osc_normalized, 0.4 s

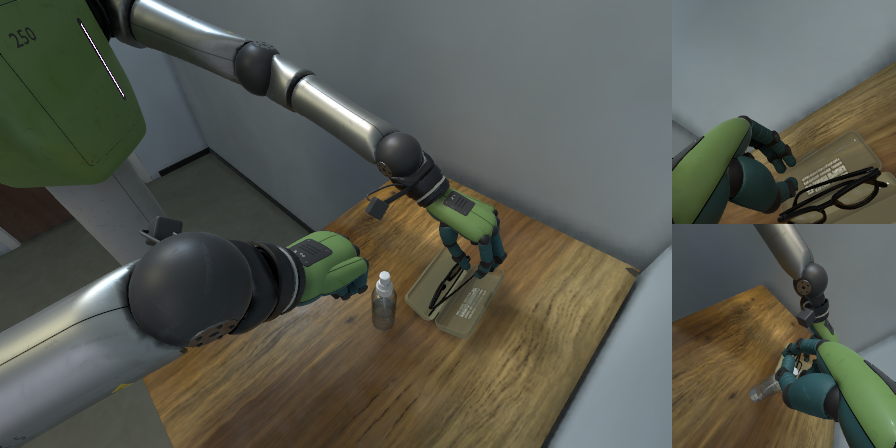R 516 -282 177, 8 7 -99, 57 82 10, 0, tips 33 78 95, 29 110 121, 5 41 64, -10 38 59, -22 38 55. L 739 -174 78, 26 -17 -95, -77 56 -31, 10, tips 14 -34 124, 23 -60 125, 7 -60 125, -10 -41 66, -21 -39 60. Camera 569 -498 532, -10 68 -72, 99 5 -9

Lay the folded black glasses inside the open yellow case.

[0.000, 0.000, 0.000, 0.000, 0.000, 0.000, 1.00, 0.000, 0.000, 0.000, 0.000, 0.000, 0.000, 0.000, 0.000, 0.000, 0.000, 0.000, 0.000, 0.000, 0.000, 0.000, 0.006, -0.005, -0.001, -0.012, 0.005, -0.004, 0.78, 0.000, 0.000, 0.000, 0.000, 0.000, 0.000, 0.000, 0.000, 0.000, 0.000, 0.000, 0.000, 0.000, 0.000, 0.000]
